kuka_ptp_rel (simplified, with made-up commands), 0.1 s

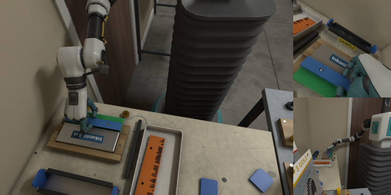R joints -11 52 97 52 -44 16, 420 -465 39, 4 19 -98, 99 -13 2, 12, tips 18 28 107, 17 67 108, 6 45 63, -10 43 56, -22 41 51. Torso joints 446. Base. Camera 707 -260 610, -57 -3 -82, -3 100 -2

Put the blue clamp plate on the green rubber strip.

GRIP(9.8)
SET_thumb({thumb_x 0.0, thumb_y -3.5, thumb_z 1.5})
SET_index({index_x -0.5, index_y 3.5, index_z 1.0})
